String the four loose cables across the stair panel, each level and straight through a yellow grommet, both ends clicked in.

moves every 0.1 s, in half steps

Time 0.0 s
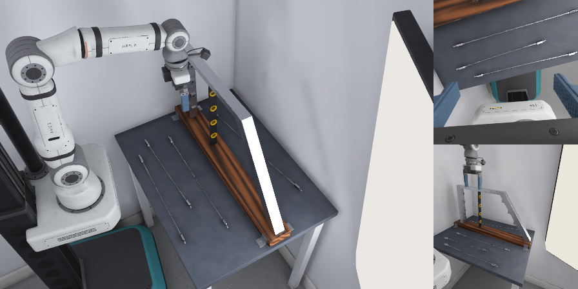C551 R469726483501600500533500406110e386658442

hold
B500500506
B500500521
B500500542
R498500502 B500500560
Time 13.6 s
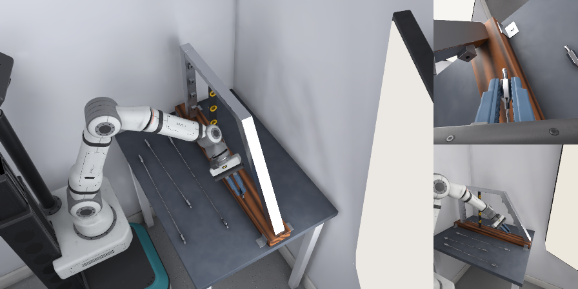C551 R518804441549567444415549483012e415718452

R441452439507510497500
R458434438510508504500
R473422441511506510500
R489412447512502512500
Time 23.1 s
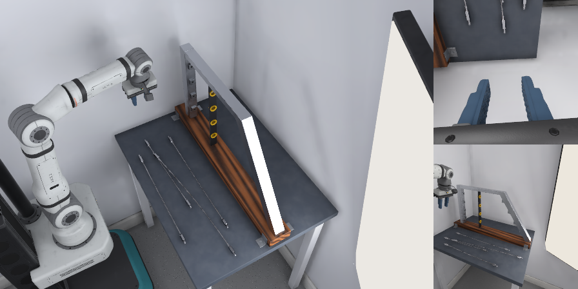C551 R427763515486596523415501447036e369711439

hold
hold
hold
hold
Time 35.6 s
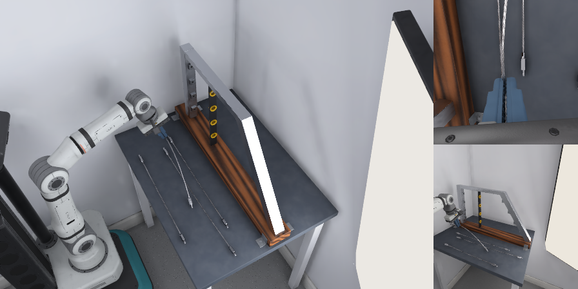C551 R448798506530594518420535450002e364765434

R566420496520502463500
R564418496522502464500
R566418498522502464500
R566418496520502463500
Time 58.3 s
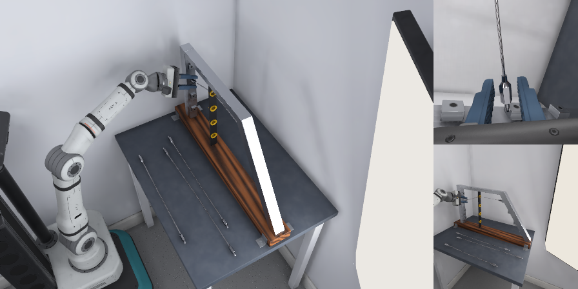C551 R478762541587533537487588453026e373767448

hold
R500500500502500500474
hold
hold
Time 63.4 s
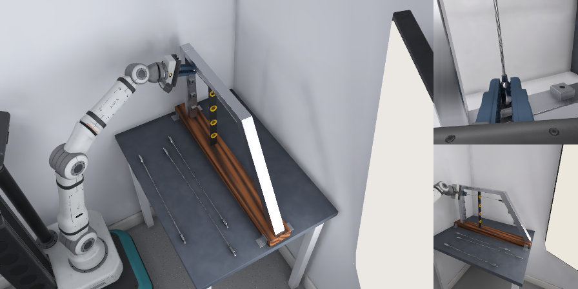C551 R478749544583530547474595485011e376767450

R501498496500500500507
hold
hold
R491500496
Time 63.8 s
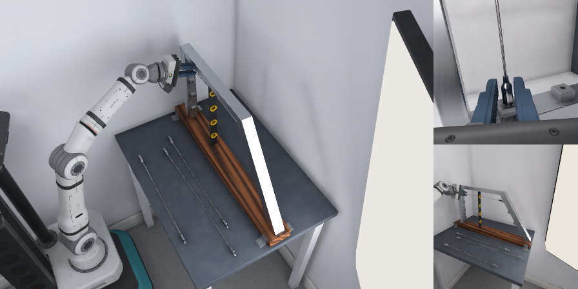C551 R478749544583530547474595485018e376767450

R472492486
R453492473499500504518
R441502461498500510500
R440528454494498519500
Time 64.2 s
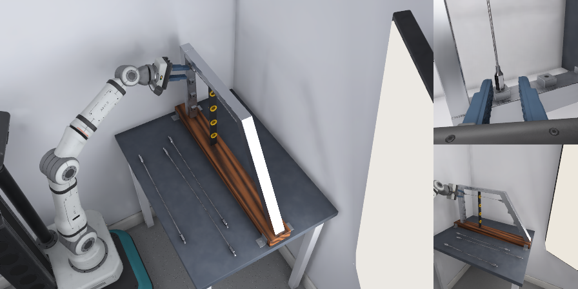C551 R468749538582534547470594484034e370766444

R443556451489496530500
R449578452488496538500
R451584452487496540500
R451582452487494540500
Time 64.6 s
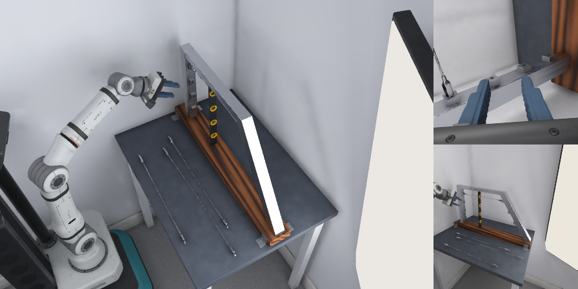C551 R458764528569557546448582475036e364765435

R451580452487494540500
R451580451487496540500
R451580452487496540500
R449580450485496540500
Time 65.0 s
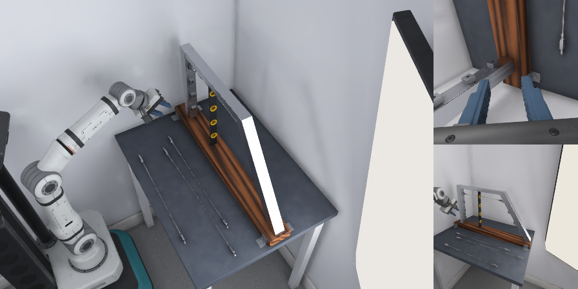C551 R448780518548577542429562467036e360765430

R449580452485494540500
R449578452487494540500
R449578450487496540500
R448578450487496540500
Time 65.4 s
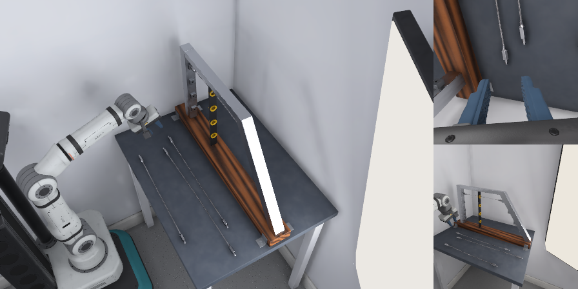C551 R437797509523590536417538460036e357765427

R448576450488496538500
R448574450488496538500
R449572452486494538500
R456564458486494534500
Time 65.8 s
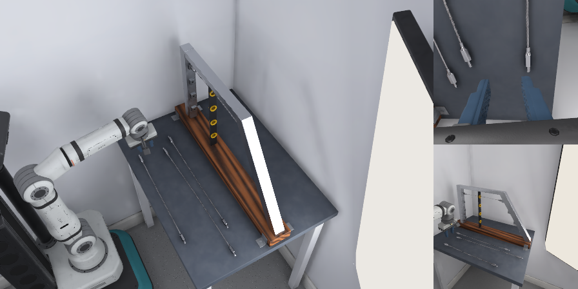C551 R427812499498596528412511454036e355765426

R466550466490496527500
R478530479494498517500
R490512490
R497502497499500504500
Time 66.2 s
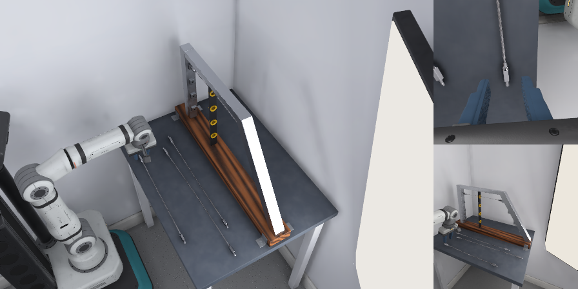C551 R423817495487596525412500453036e355765427

hold
hold
R506512489489500494478
R513526476480500487500
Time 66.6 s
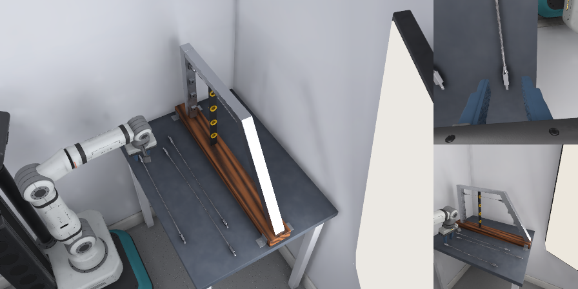C551 R424819494489597520412500453034e355765427

R517538467473500484500
R518542463471500483500
R515538470474498486500
R511532480483498492500
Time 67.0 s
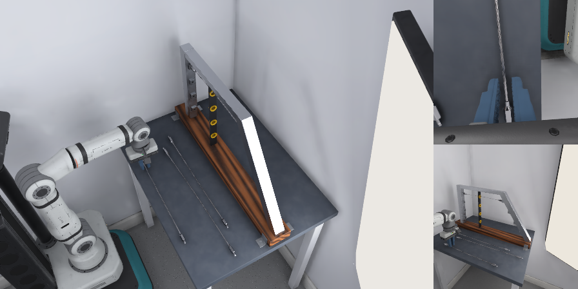C551 R427827487499600502412500453014e356765427

R504526491491500496500
R503524497
R500514498
hold
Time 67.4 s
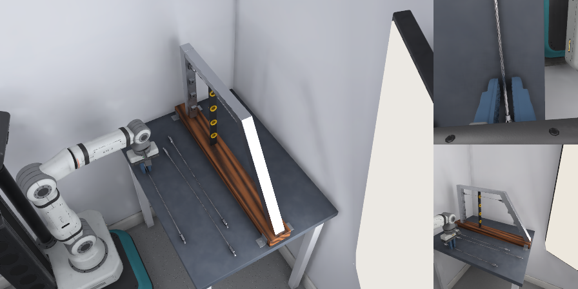C551 R427831486500600500412500453014e356765428

hold
R500500500500500500486
hold
hold
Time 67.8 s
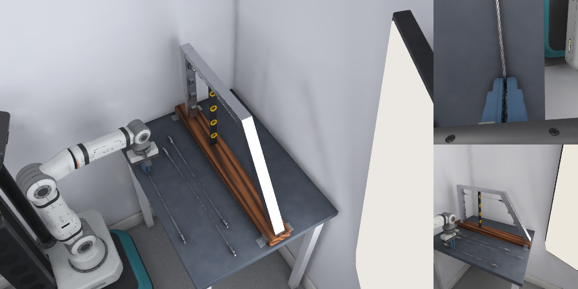C551 R427831486500600500412500453003e356765427

hold
hold
hold
R498480500
R497460497500500498500
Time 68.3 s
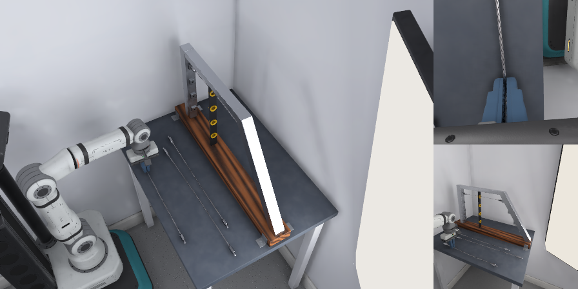C551 R427828486500600500412500453003e356765427

R502438498503500495500
R514428503506500489500
R531422507511500480500
R545424512514500472500
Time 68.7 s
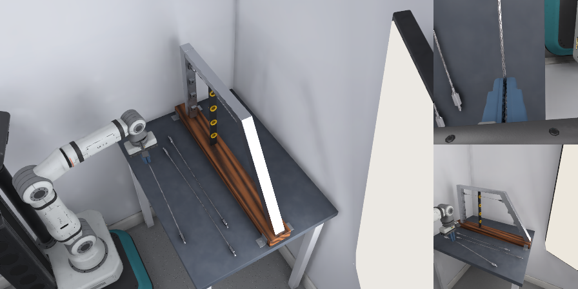C551 R431814487510599505412511453003e354765426

R554428514517500467500
R560432517520498465500
R562434518520498465500
R562436518518500465500
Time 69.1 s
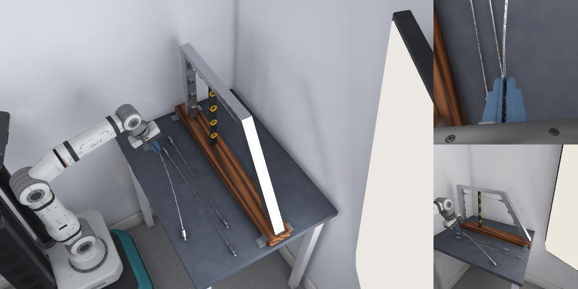C551 R443800490533593518418537456003e352765424

R560436517518500465500
R558434517518500465500
R560432517520500463500
R560432517520500463500
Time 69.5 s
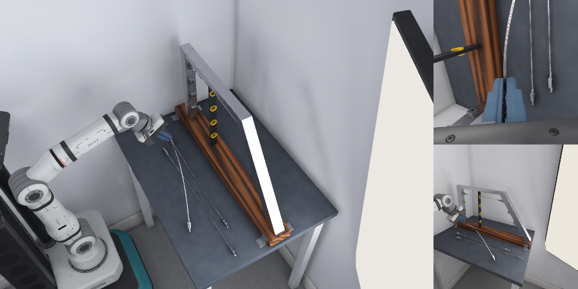C551 R455787494554579529431561462003e351765424

R560432517520500465500
R558432517518500465500
R558432517518500465500
R558432515518500465500
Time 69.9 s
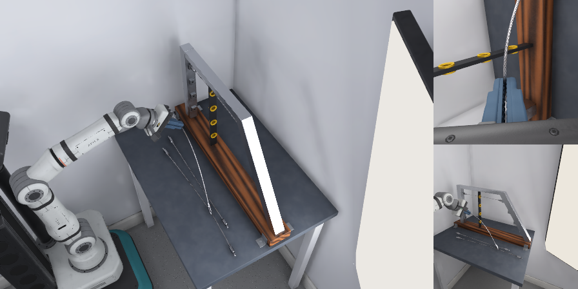C551 R467773497571560538448580472003e352765425

R568436519518500465500
R575446522517500467500
R581466524514500474500
R581486522510500484500
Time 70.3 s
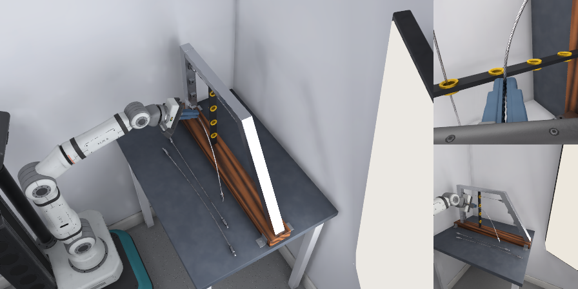C551 R482763501581540544465592481003e357765429

R568502519504500491500
R548508515
R521506509
hold
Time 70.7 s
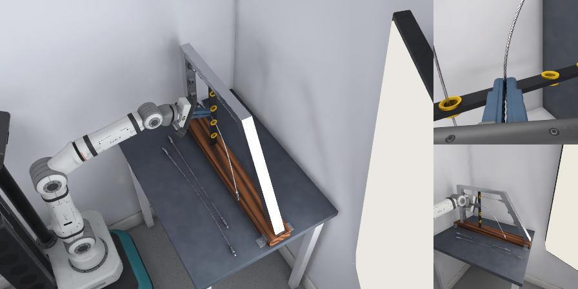C551 R490765504582538544467593482003e364765433

hold
hold
hold
hold
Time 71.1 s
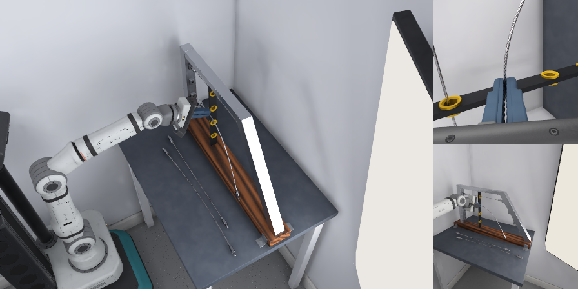C551 R490765504582538544467593482003e364765433

hold
hold
hold
hold
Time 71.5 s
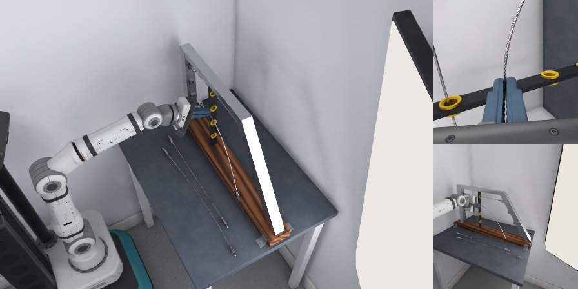C551 R490765504582538544467593482003e364765433

hold
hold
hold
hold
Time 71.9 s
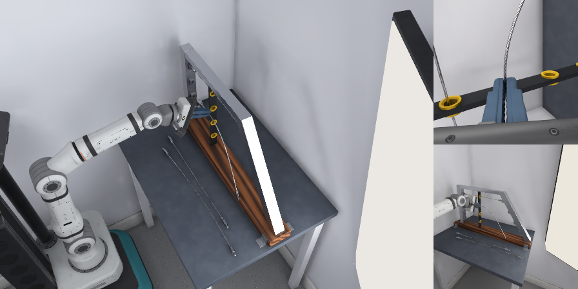C551 R490765504582538544467593482003e364765433

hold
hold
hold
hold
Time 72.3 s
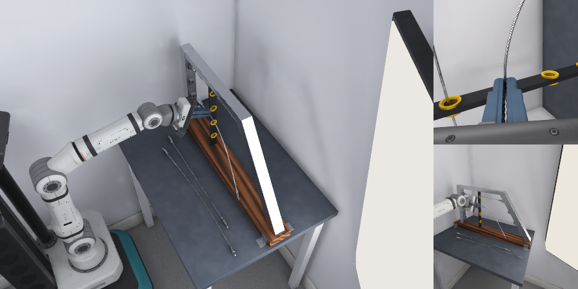C551 R490765504582538544467593482003e364765433

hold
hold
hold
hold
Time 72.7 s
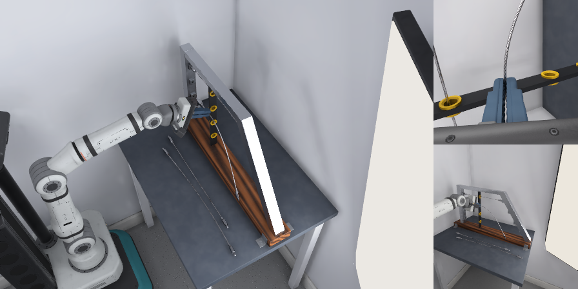C551 R490765504582538544467593482003e364765433

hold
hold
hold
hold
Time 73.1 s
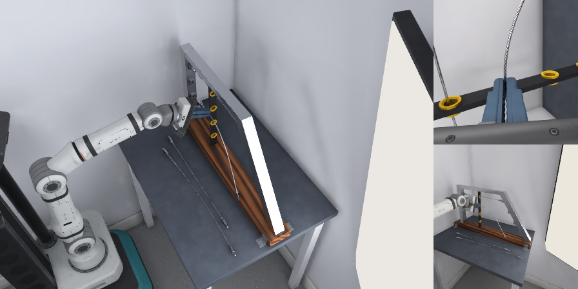C551 R490765504582538544467593482003e364765433

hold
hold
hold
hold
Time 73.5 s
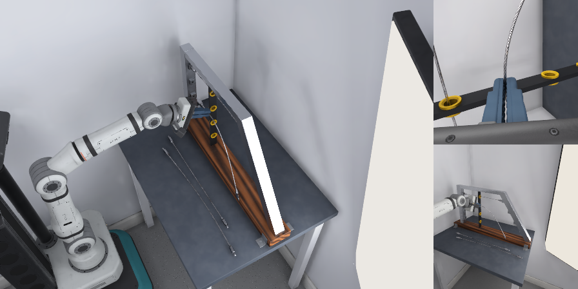C551 R490765504582538544467593482003e364765433

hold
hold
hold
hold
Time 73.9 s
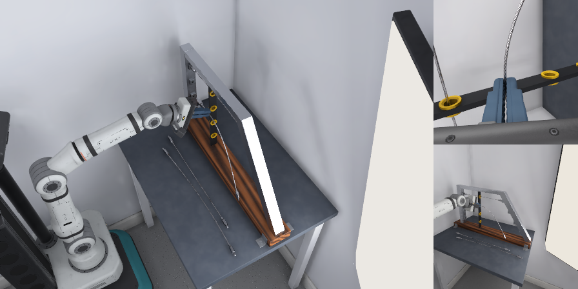C551 R490765504582538544467593482003e364765433

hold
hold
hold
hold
